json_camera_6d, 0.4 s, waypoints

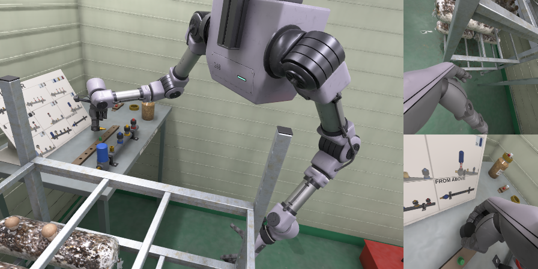R -509 -37 1210, -10 96 28, -33 -30 89, 32, tips 15 22 124, 22 69 125, 5 70 125, -11 40 59, -27 38 54. L 101 401 947, -73 3 68, 30 -89 35, 96, tips 15 12 123, 26 -105 124, 5 -106 125, -16 -106 122, -40 -102 103. Base. Camera 1546, 13 -87 -48
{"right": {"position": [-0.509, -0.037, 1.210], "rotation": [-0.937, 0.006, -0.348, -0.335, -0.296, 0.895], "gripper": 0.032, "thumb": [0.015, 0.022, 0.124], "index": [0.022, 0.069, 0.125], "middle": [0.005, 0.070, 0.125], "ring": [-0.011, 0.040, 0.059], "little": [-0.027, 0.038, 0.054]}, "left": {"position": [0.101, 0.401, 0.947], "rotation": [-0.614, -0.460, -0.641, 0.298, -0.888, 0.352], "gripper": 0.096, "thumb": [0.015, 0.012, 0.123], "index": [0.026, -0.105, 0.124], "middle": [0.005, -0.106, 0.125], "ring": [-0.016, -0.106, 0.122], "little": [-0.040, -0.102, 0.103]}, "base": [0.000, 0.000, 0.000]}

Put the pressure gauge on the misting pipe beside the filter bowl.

{"right": {"position": [-0.477, -0.032, 1.168], "rotation": [-0.716, -0.085, -0.693, -0.698, 0.032, 0.716], "gripper": 0.017, "thumb": [0.017, 0.045, 0.117], "index": [0.022, 0.057, 0.122], "middle": [0.005, 0.058, 0.121], "ring": [-0.011, 0.042, 0.057], "little": [-0.027, 0.039, 0.052]}, "left": {"position": [0.101, 0.400, 0.947], "rotation": [-0.614, -0.460, -0.642, 0.297, -0.888, 0.352], "gripper": 0.096, "thumb": [0.015, 0.012, 0.123], "index": [0.026, -0.105, 0.124], "middle": [0.005, -0.106, 0.125], "ring": [-0.016, -0.106, 0.122], "little": [-0.040, -0.102, 0.103]}, "base": [0.000, 0.000, 0.000]}
